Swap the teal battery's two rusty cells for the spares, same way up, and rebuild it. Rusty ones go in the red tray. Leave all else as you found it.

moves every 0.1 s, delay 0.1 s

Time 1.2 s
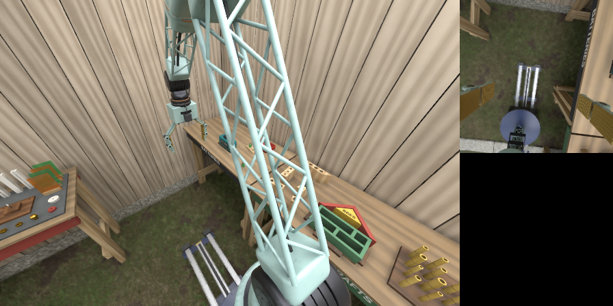C538 R447622424500600500579500561176e494467343

hold
B504500500
B513500500
B526500500
B539500500
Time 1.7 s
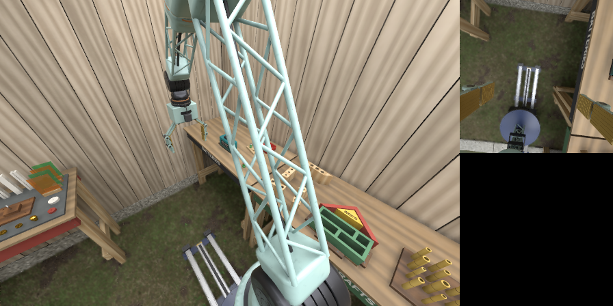C538 R447622424500600501579500561176e495466342

B549500501
B556500501
B560500500
B560500500
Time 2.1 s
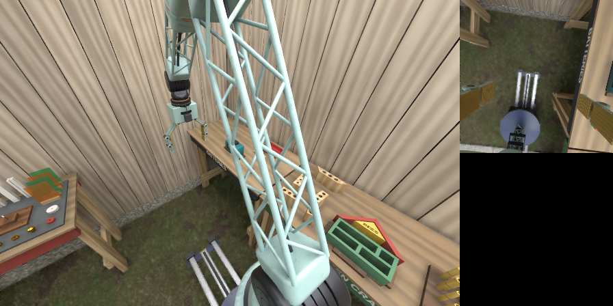C538 R447622424500600500579500561176e497466340

B556500501
B549500501
B539500500
B528500500
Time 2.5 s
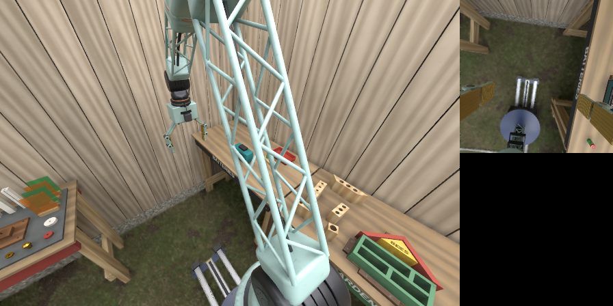C538 R447622424500600500579500561176e494467342

B515500500
hold
hold
hold
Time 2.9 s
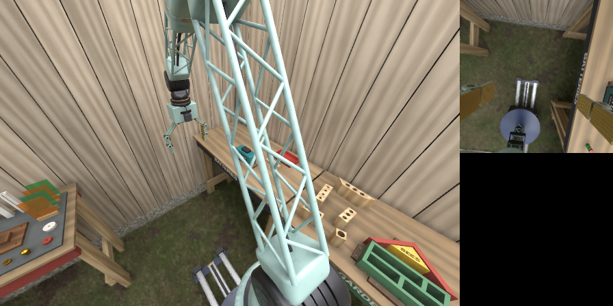C538 R447622424500600500579500561176e494467343

hold
hold
hold
R507501503500500500460
R515502507500500500460
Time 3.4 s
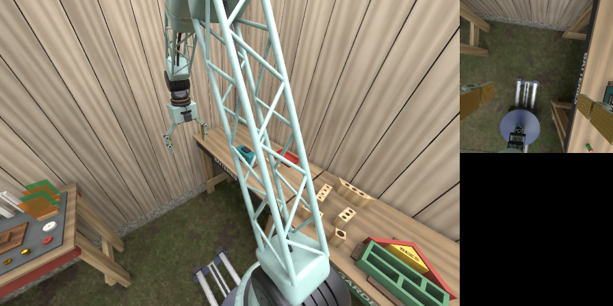C538 R447622424500600500579500561176e494467343

R528504514500500500460
R539506520500500500460
R546507524500500500460
R549507525500500500460
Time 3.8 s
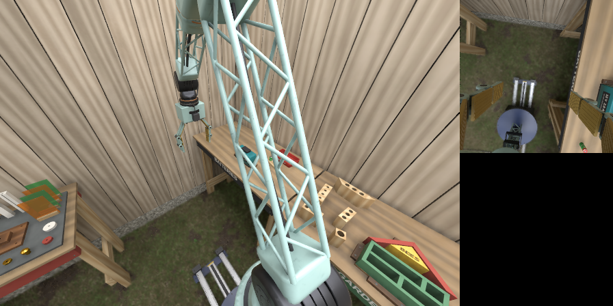C538 R458624430500600500579500561140e499467346

R550507524
R550508525
R549508525
R549508525
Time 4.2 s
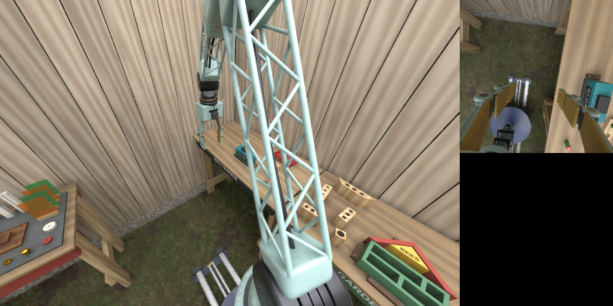C538 R479627440499600499579502561100e509469353

R550507524
R549507524
R549508525
R549508525
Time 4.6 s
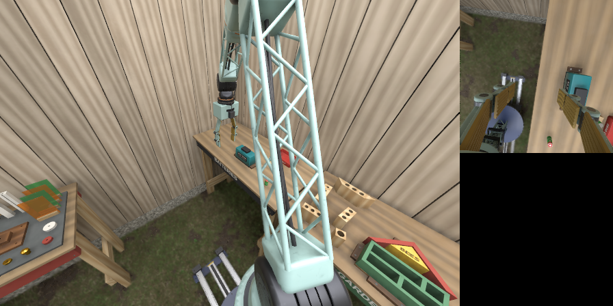C538 R500630451498600499579502561100e519472361

R550508525
R548510525
R542513521
R533515517
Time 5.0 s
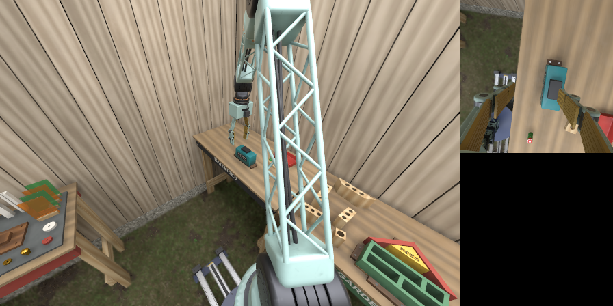C538 R521633462498600499579502561100e530477369

R520515510
R510512505
R503507501
hold
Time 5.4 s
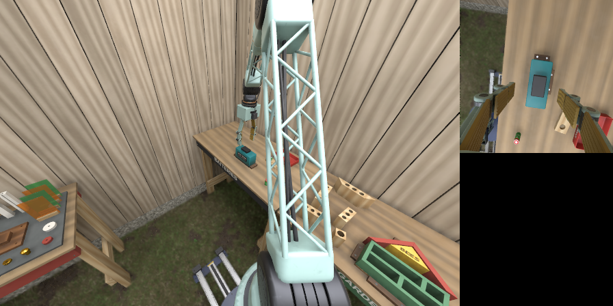C538 R531639467499600499579502561100e535482375

hold
R499499500
R500501501
R500508501
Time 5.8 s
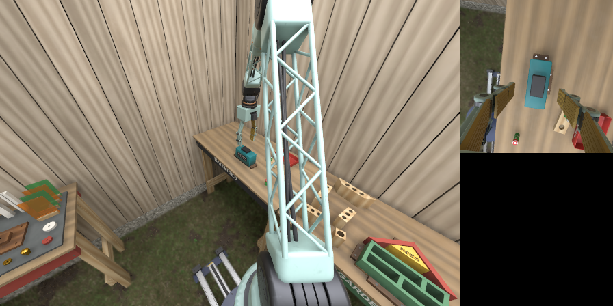C538 R531640467500600500579500561100e534482374

R501517501
R502530502
R502539501
R501542501
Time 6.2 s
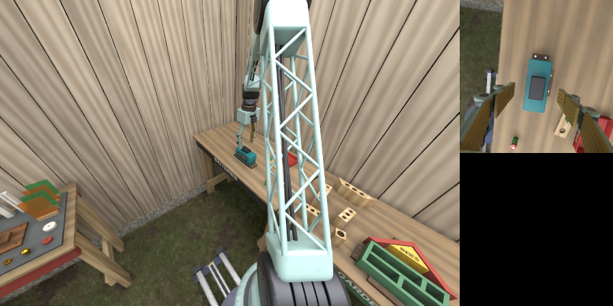C538 R532647467500600500579500561100e535485378

R500537500
R500526500501501500500
R500516499
R500506499
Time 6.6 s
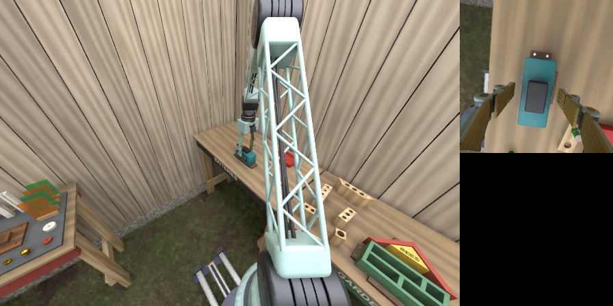C538 R532661467500600499579501561100e534493386

hold
hold
R500500500500500500460
R500500500500500500460
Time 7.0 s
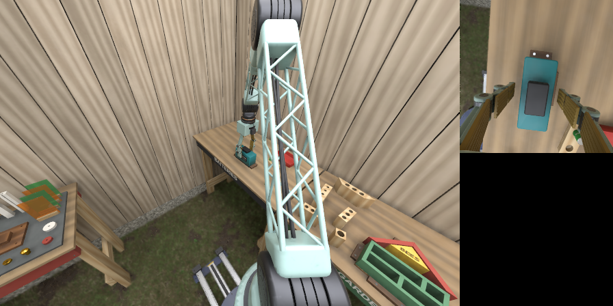C538 R532664467500600500580500561100e535494387

R500500500500500500460
R500499500500500500460
R500500500500500500460
R500500500500500500460
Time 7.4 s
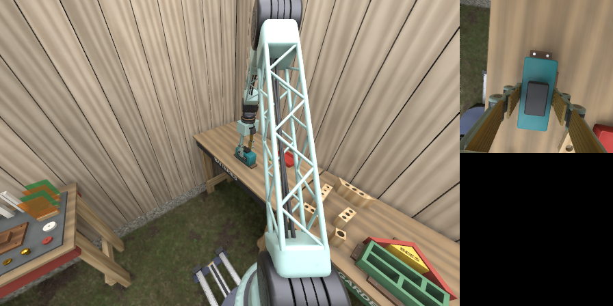C538 R532664467500600500580500561065e534494387

R500499500500500500490
R500493500500500500490
R500484500500500500490
R500470500
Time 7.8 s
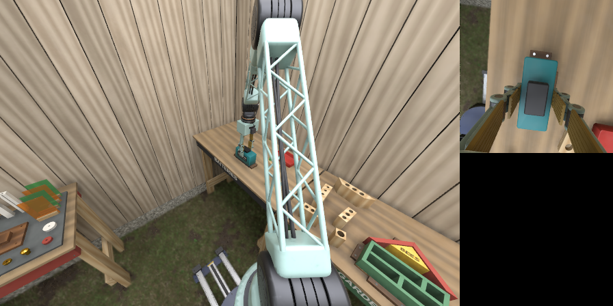C538 R532662467500600500580500561065e535493386

R500461500
R500456500
R499457502
R494466508
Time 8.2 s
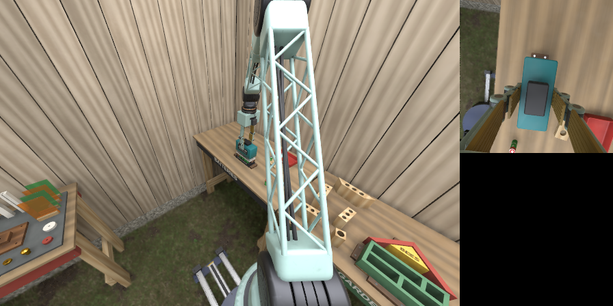C538 R532648467500600501580500561065e535485378

R487477516
R478492529
R472504538
R467512543
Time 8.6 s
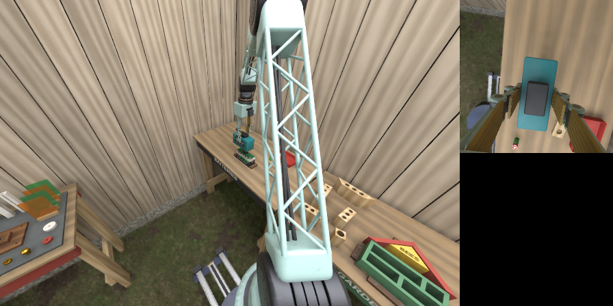C538 R525637476500600499580500560065e532485378

R466514544
R467514544
R468516543
R471519538
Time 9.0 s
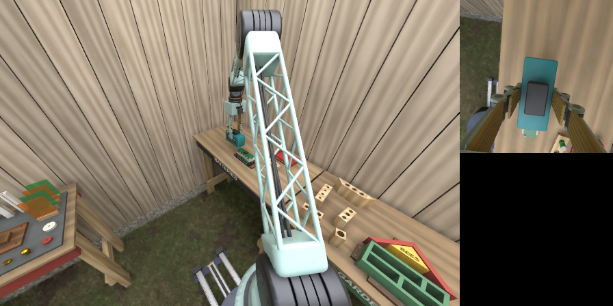C538 R511643494501600498580501560065e524500391

R475522532
R484525522
R491526512
R496527505
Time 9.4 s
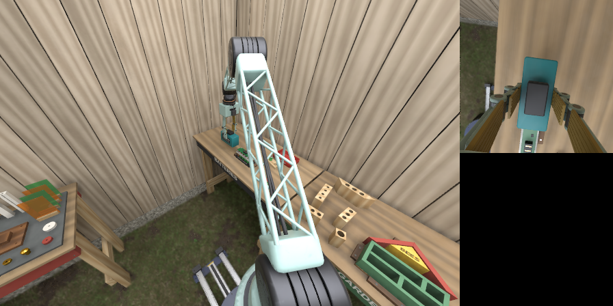C538 R502652506501600498580500560065e518515402

R499527501
R500526500
R500522499
R500516500
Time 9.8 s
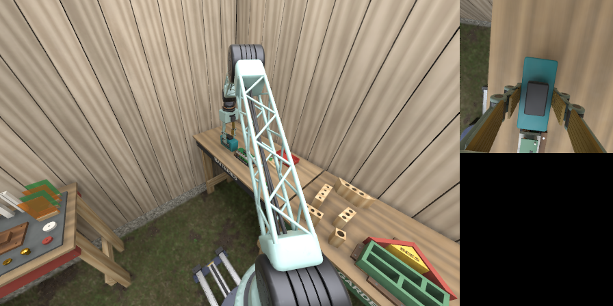C538 R502663507500600500580500561065e517520405

R500511500
hold
R500501500
hold
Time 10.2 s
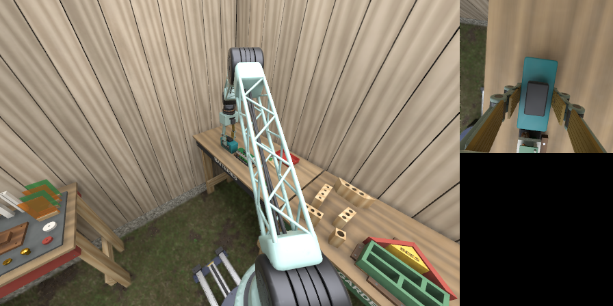C538 R502667507500600500580500561065e517522406

hold
hold
R500501500500500500521
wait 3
R500498500
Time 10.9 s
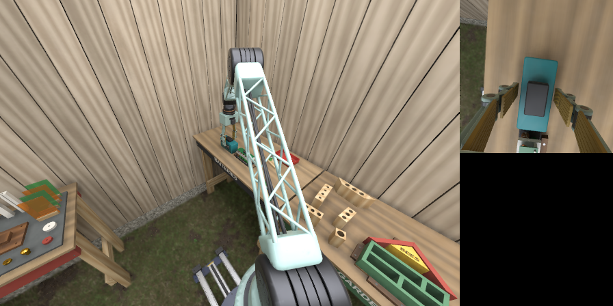C538 R502667507500600500580500560086e517522406

R500493500
R500486500
R500472500
R500462500
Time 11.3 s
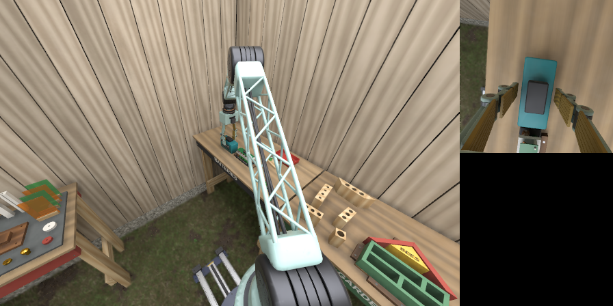C538 R502664507500600500580500560086e517521405

R501459498
R503464496500500500460
R510475487499500500460
R518486478499500500460
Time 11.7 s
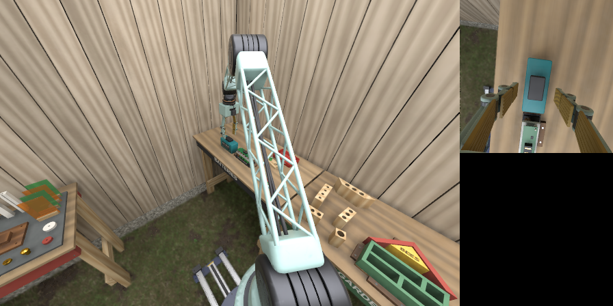C538 R502648506500600501580500560086e518512400

R525499468499500500460
R529506462499500500469
R531510459
R531511459
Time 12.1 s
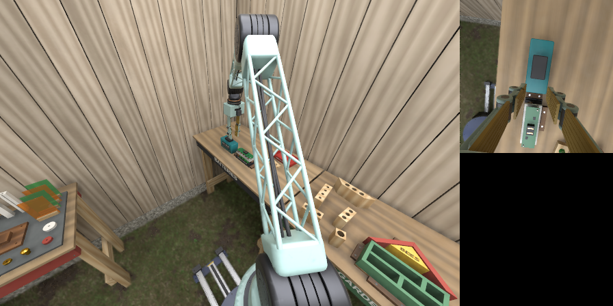C538 R512646493500600501580500561042e524501392

R531511460
R530510461
R526511466
R521511472
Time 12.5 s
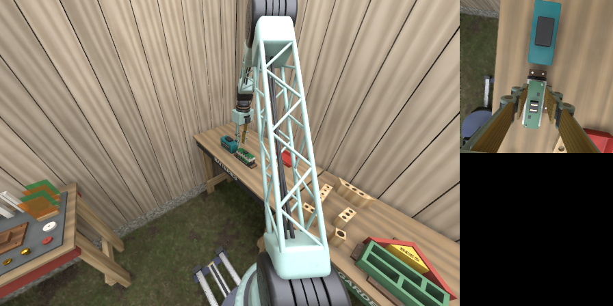C538 R525651476499600502580500561039e531491384

R514510483
R508507491
R503504496
hold
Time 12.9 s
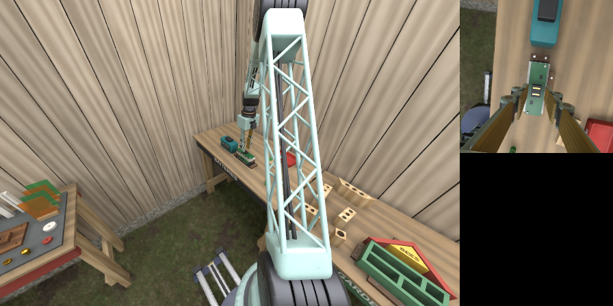C538 R532655468499600501580500561039e535489382

hold
hold
R500506501
R500511500
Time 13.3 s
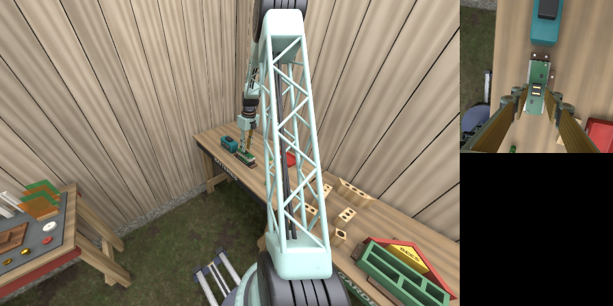C538 R532655467500600500580500561039e535489382

R500513500
R500510500
R500506500
hold
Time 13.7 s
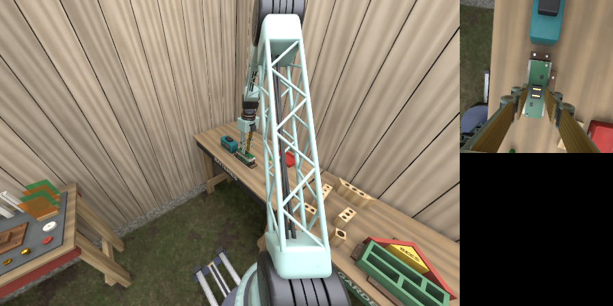C538 R532660468500600500580500561039e535491385

hold
R500500500500500500461
hold
hold
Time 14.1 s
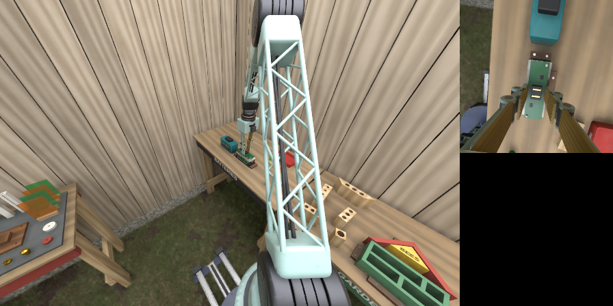C538 R532660467500600500580500561039e535492385

hold
hold
hold
R500499500
R500493500
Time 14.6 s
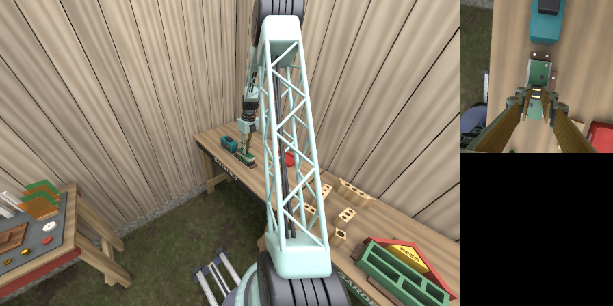C538 R532660467500600500580500561023e535492385

R499486500
R496481497
R491481494
R482492486
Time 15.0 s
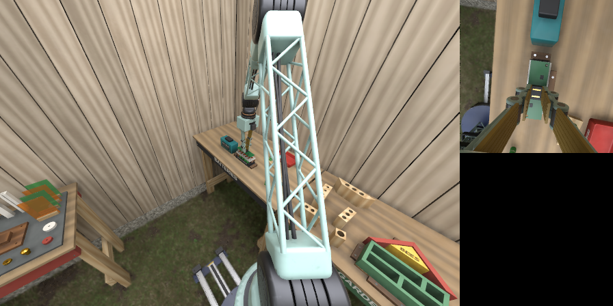C538 R531655467500600500580500561023e534489382

R473506479
R468520476
R468524476
R475527481
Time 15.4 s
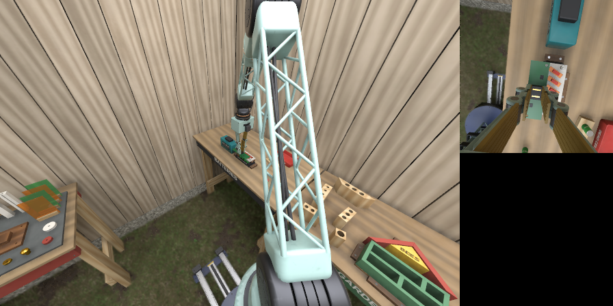C538 R521657459501600500580499560023e528486379

R484526487
R492525493
R496525497500500501500
R499523499
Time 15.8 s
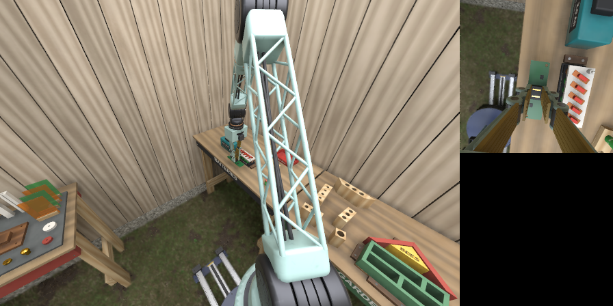C538 R513668453501600500580500561023e522490382

R500520499
R501515500
R500509500
R500505500
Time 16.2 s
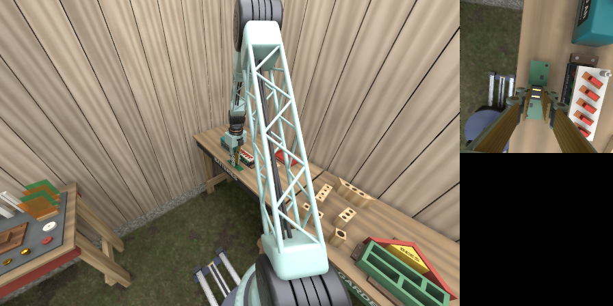C538 R513676453500600500580500561023e522495386

hold
hold
R500500500500500500517
hold
